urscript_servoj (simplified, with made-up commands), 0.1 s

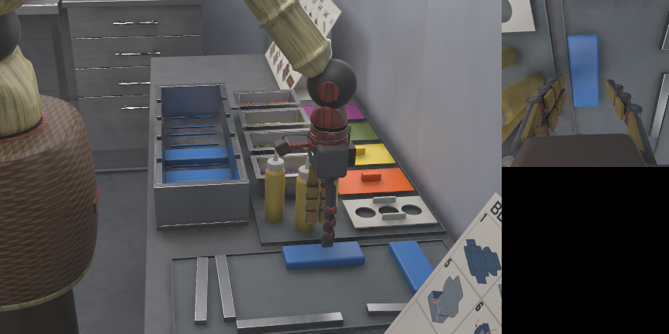R joints 19 36 25 80 0 39 -22, 645 -214 82, 0 0 -100, 4 -100 0, 66. Torso joints 351. Base. Camera 424 -1225 749, 8 88 -47, 100 -8 1
servoj([0.3386, 0.6290, 0.4315, 1.3879, 0.0053, 0.6836, -0.3838])
rq_move(127)
set_torso([0.351])
set_base([0.000, 0.000, 0.0000])

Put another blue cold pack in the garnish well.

servoj([0.3383, 0.6306, 0.4357, 1.3894, 0.0051, 0.6719, -0.3831])
